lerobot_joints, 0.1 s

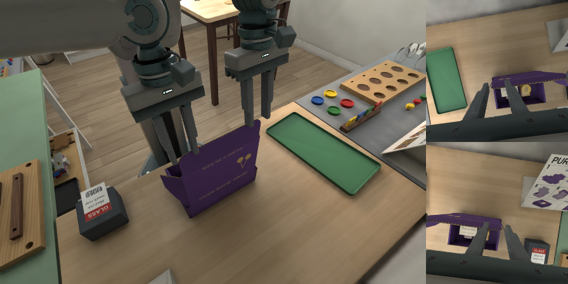R joints 102 31 -98 110 -91 83 -100, 597 -112 329, 18 0 -98, -1 -100 0, 40. L joints 97 29 -91 109 -93 88 -100, 599 90 329, 18 0 -98, -1 -100 0, 40. Torso joints 816. Base. Camera 877 -192 674, -58 32 -75, 53 85 -5
{"right_j1.pos": 102.2, "right_j2.pos": 31.1, "right_j3.pos": -97.7, "right_j4.pos": 110.3, "right_j5.pos": -90.8, "right_j6.pos": 83.2, "right_j7.pos": -100.3, "right_grip.pos": 31, "left_j1.pos": 97.2, "left_j2.pos": 28.7, "left_j3.pos": -91.0, "left_j4.pos": 108.9, "left_j5.pos": -93.5, "left_j6.pos": 88.4, "left_j7.pos": -100.5, "left_grip.pos": 31, "t1.pos": 816.2, "forward.pos": 0.0, "left.pos": 0.0, "turn_left.pos": 0.0}

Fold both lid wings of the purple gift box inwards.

{"right_j1.pos": 101.7, "right_j2.pos": 31.9, "right_j3.pos": -98.0, "right_j4.pos": 115.0, "right_j5.pos": -91.9, "right_j6.pos": 83.0, "right_j7.pos": -96.4, "right_grip.pos": 31, "left_j1.pos": 96.6, "left_j2.pos": 29.4, "left_j3.pos": -91.3, "left_j4.pos": 113.4, "left_j5.pos": -94.1, "left_j6.pos": 88.4, "left_j7.pos": -96.7, "left_grip.pos": 31, "t1.pos": 815.5, "forward.pos": -0.1, "left.pos": 0.0, "turn_left.pos": 0.0}
